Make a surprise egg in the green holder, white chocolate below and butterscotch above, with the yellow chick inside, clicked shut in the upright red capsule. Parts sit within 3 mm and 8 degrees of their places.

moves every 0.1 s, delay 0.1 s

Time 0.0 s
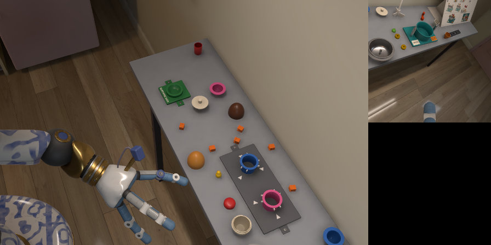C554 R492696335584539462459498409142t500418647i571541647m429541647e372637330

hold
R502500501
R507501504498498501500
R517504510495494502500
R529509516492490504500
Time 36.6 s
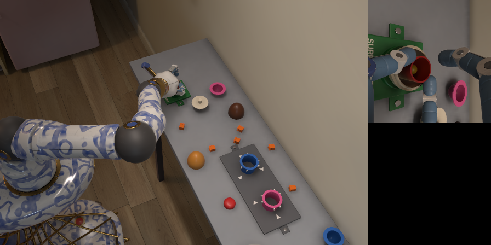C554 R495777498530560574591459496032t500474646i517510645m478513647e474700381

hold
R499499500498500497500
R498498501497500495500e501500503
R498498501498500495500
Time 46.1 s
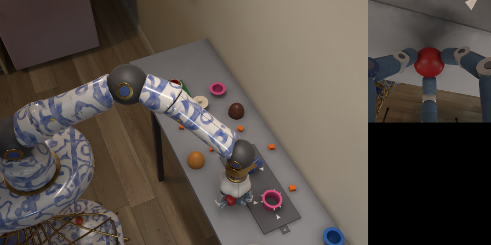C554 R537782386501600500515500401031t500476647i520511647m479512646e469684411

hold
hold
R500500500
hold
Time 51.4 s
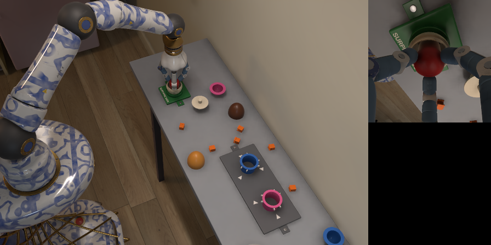C554 R494777497500600500588500452031t500476647i520511647m479512647e434677458

R500511500t500512495i486492493m514492494
R500514500t500513495i484491493m516491493
R500515500500500501500i482490491m518490491
R500517499t500514494i481489491m519489490
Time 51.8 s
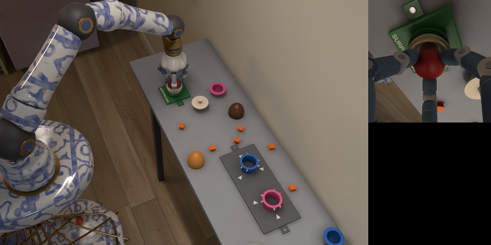C554 R494778497501600500588499452030t500477646i519511645m480512646e434678458

Rm519489491
R500515499
R500508500
R500501500
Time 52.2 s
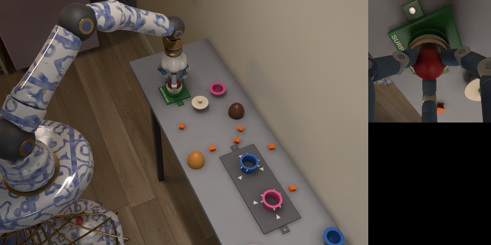C554 R494778497501600501588500452029t500477645i519511645m480511645e435678458

R500495500
R500490499
R500488499
R500490500
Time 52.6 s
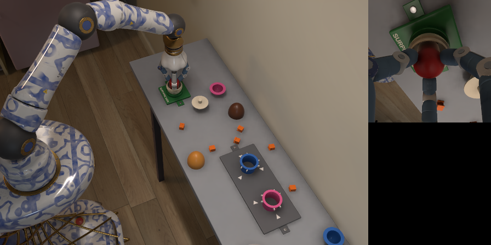C554 R494776497500600500588500452029t500477646i519511646m480511646e434677458

R500495500
hold
hold
hold
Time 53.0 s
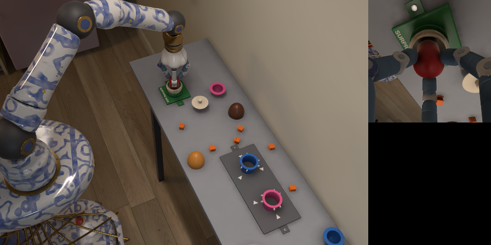C554 R494774497500600500588500452029t500477646i519511646m480511646e434675457

R500502501499500498500
R500503502497500496500
R499504502497500497500
R500505501498500498500
R500505500
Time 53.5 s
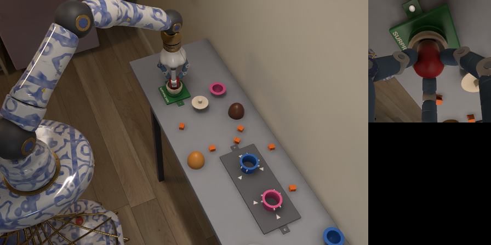C554 R494775498503600497588496452029t500477646i519511646m480511646e432676459

R500504499501500500500
R500504498504500501500
R501503497506500501500
R500502498504500500500
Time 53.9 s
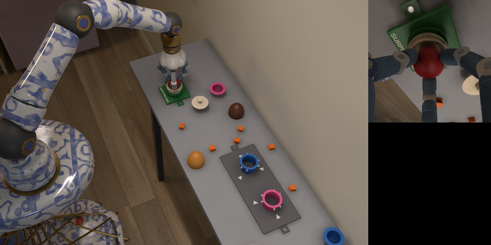C554 R494777498504600499588496452029t500477646i519511646m480511646e432677459

hold
hold
hold
R500500500t500511496i485492493m514492493
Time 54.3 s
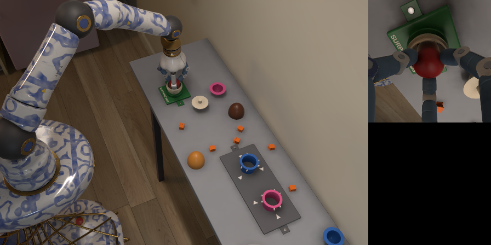C554 R494778497504600502588498452029t500477646i519511646m480511646e433675457

R500501500t500504499i495497498m505497498
R500500500t500499500i501500500m499500500
Ri501501500m499501500
R500497500t500499500i502501500m499501500
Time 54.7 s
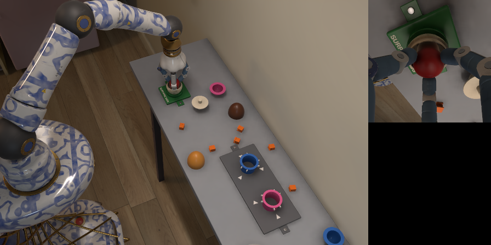C554 R494778497504600502588498452033t500475646i520511646m478512646e433675457

R500495500t500498500i502501500m499501500
R500492500t500494500i506503500m495503500
R500488500i505503500
R500482500i504503500
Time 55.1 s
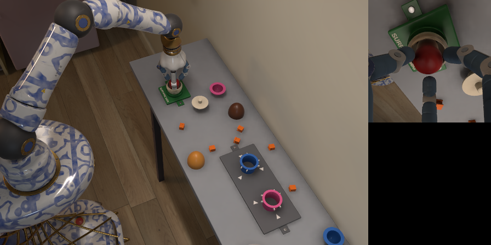C554 R494776497504600502588498452038t500472646i523513646m477513646e433674457

R500479499
R500481500i501501500
R500485500
R500492500
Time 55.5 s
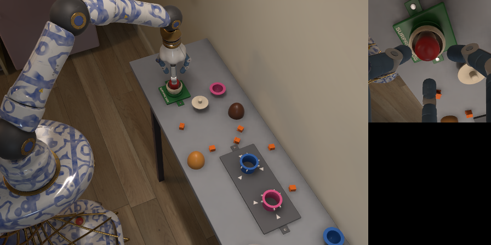C554 R494767497504600502588498452046t500469646i527516646m473515646e431671455

hold
hold
B499499500
B494494500
B485486500
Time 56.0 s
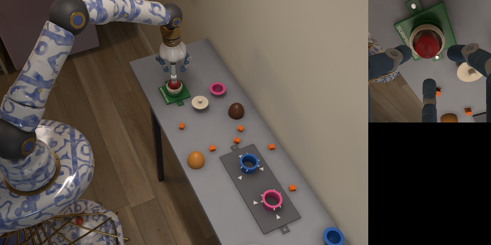C554 R494766497504600502588498452046t500469646i527516646m473515646e431670455

B475477500
B470472500
B471473500
B477478500
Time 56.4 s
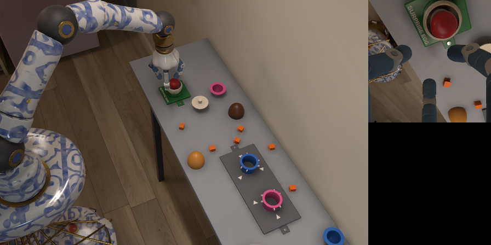C554 R487766487504600502588498452046t500469646i527516646m473515646e424670444

B486487500
hold
hold
hold
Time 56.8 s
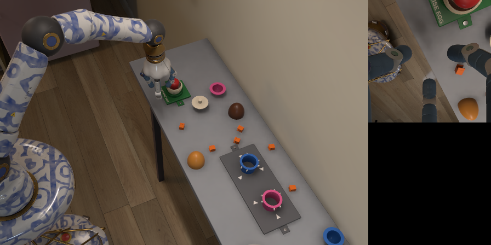C554 R482766479504600502588498452046t500469646i527516646m473515646e419670437

hold
hold
hold
R503497496502500498500t500497500i503502500m497502500
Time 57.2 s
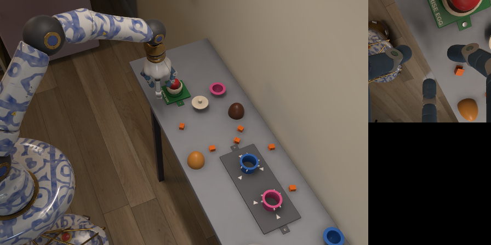C554 R482766480504600502588498452046t500469646i527516646m473515646e419670437

R506494489503499495500t500491500i508505500m492505500
R513494478506498492500t500486500i512507500m488507500
R519495469508498489500t500487500i512506500m489507500
R524497461509498487500i508504500
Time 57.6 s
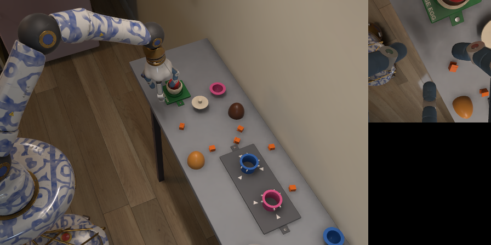C554 R484765477508600505588495453058t500463646i532518647m468518647e418665433

R526498457510498486500
R528499456510497485500m498501500
R528500457510497486500
R525501461509498487500
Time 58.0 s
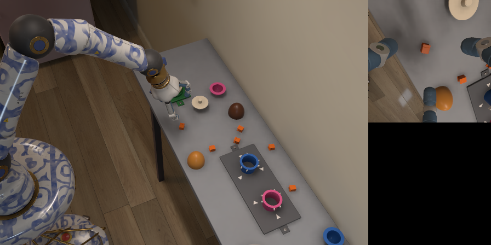C554 R495764461526595520587485454078t500453646i541523647m460524647e420656419

R522502465508498488500
R520502468508498489500
R519504469508498490500
R519503470508498490500
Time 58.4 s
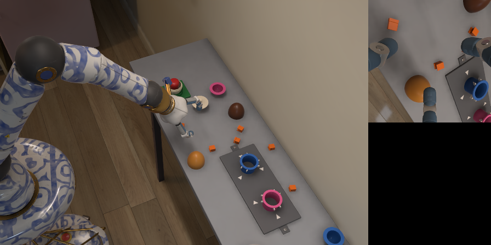C554 R506765444544584533585473454079t500452646i541524647m459524647e430653396

R518505472508498489500
R519508473510498488500
R515511479509498489500
R509512488507498491500
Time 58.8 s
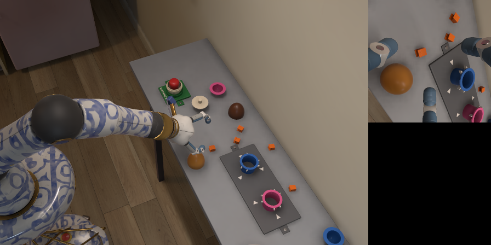C554 R513767433553574541582466454079t500452646i541524647m459524647e442663364

R503510496505499495500
hold
R500502499
R500501500
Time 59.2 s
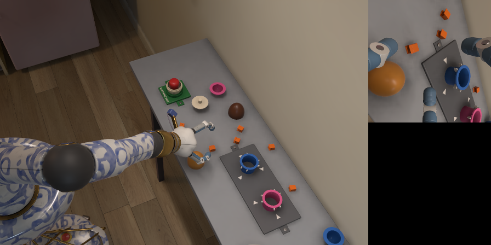C554 R517771429560564548579462452079t500452646i541524647m459524647e446674350

hold
R499503498
R497507495
R495512492
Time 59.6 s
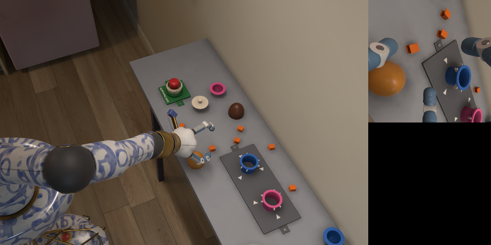C554 R517771428560564548579462452079t500452646i541524647m459524647e446675349

R494517490
R496520492
R498520495
R499518498
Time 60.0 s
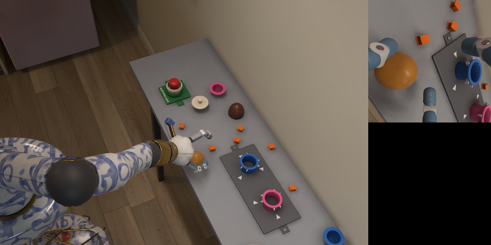C554 R515778425560564548579462452079t500452646i541524647m459524647e448681345

R499516499
R499513500
R500510500
R500506500
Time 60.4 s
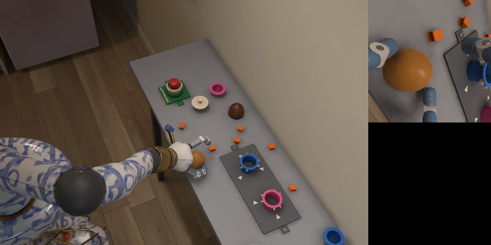C554 R514784424560564548579462452079t500452646i541524647m459524647e450687343

R500503500
hold
hold
Rt500503500i497499500m503498500
Rt500509500i492496500m508495500
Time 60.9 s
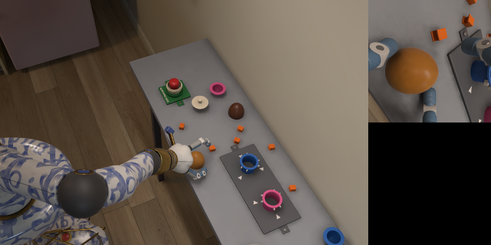C554 R514787424560564548579462452079t500452646i541524647m459524647e451689343

Rt500502500i497499500m502499500
Rt500505500i493496499m507496499
Rt500505500i493496499m507496499
Rt500506499
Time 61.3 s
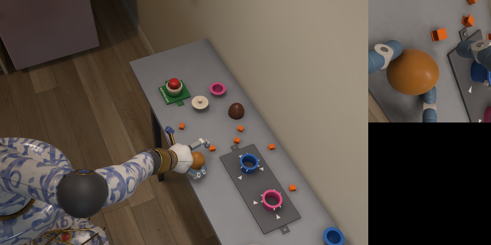C554 R514787424560564548579462452066t500458646i535520646m465520646e451689343

Rt500499500i499499500m499500500
Rt500503500i499499500m503497500
R500498500t500505499i496498499m506495499
R500493500
